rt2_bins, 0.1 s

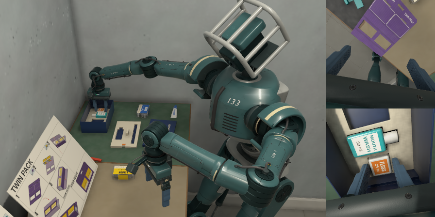R 397 -705 26, 0 -1 -100, 88 -48 0, 44. L 467 178 257, 0 0 -100, 0 -100 0, 110. Base. Camera 783 916 1061, -35 -77 -54, -90 43 -2

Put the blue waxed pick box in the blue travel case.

0 128 128 129 128 128 128 135 128 128 128 128 128 128 0 128 128 128
